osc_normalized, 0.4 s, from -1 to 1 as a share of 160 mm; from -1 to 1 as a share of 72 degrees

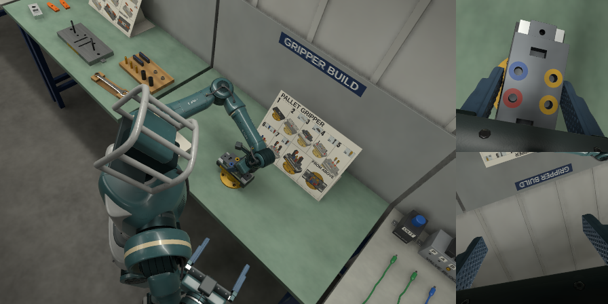R 216 -277 423, 67 74 -7, -73 67 8, 110. L 393 181 103, -30 44 -85, 83 56 0, 63. Base. Camera 78 -508 1253, 21 54 -82, 97 -20 11

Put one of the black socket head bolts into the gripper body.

[0.000, 0.000, 0.000, 0.000, 0.000, 0.000, -1.00, 0.000, 0.000, 0.017, 0.000, 0.000, 0.000, -0.31, 0.000, 0.000, 0.000]
